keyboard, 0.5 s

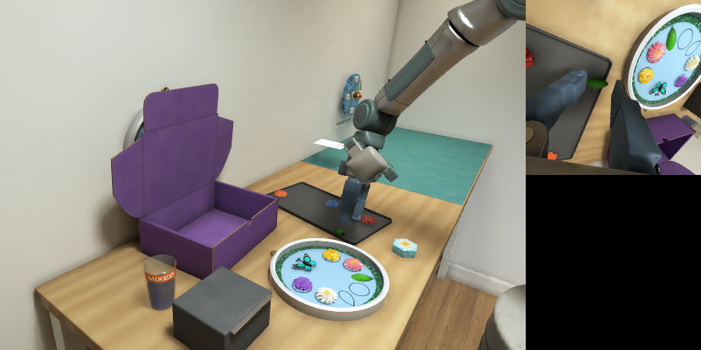R 221 411 772, -20 95 -25, -60 -32 -74, 42. Base. Camera 1292, 2 37 93, 100 -5 0

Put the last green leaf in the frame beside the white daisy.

> d1 w10 i2 e35 l3 z7
